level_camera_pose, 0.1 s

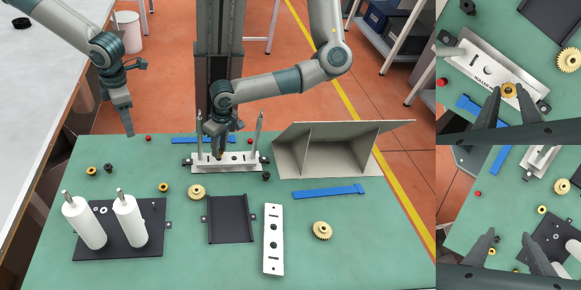R -261 615 629, 0 100 1, 45 1 -89, 58. L 33 770 670, 0 100 0, -66 0 -75, 33. Base. Camera 1602, 3 74 67, 100 -4 0
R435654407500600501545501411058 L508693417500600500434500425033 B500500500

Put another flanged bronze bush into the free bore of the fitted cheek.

R419661405500600500555500416058 L508693417500600500434500425000
